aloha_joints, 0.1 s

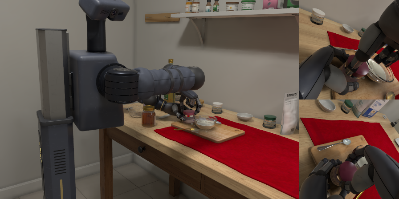R joints 89 -11 -93 70 59 -107 120, 542 102 838, 0 0 -100, 73 -68 0, 48, tips 15 14 125, 24 77 125, 6 79 125, -10 43 56, -22 42 51. L joints 56 60 -84 115 -5 -19 150, 538 104 802, 19 -89 -42, -98 -22 1, 52, tips 15 -13 124, 24 -79 126, 6 -82 126, -10 -43 56, -22 -42 51. Torso joints 556. Base. Camera -241 -1083 1230, 42 88 -23, 90 -43 2
[0.969, 1.050, -1.462, 2.010, -0.095, -0.340, 2.615, 0.54, 0.015, -0.013, 0.124, 0.024, -0.079, 0.126, 0.006, -0.082, 0.126, -0.010, -0.043, 0.056, -0.022, -0.042, 0.051, 1.555, -0.196, -1.627, 1.225, 1.028, -1.872, 2.103, 0.50, 0.015, 0.014, 0.125, 0.024, 0.077, 0.125, 0.006, 0.079, 0.125, -0.010, 0.043, 0.056, -0.022, 0.042, 0.051, 0.556, 0.000, 0.000, 0.000]

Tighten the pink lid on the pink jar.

[0.969, 1.050, -1.461, 2.007, -0.096, -0.340, 2.616, 0.39, 0.018, -0.054, 0.112, 0.021, -0.057, 0.121, 0.006, -0.061, 0.121, -0.010, -0.043, 0.056, -0.021, -0.042, 0.051, 1.555, -0.194, -1.625, 1.228, 1.030, -1.870, 2.098, 0.35, 0.017, 0.054, 0.113, 0.021, 0.055, 0.120, 0.005, 0.057, 0.118, -0.010, 0.042, 0.056, -0.021, 0.042, 0.051, 0.556, 0.000, 0.000, 0.000]
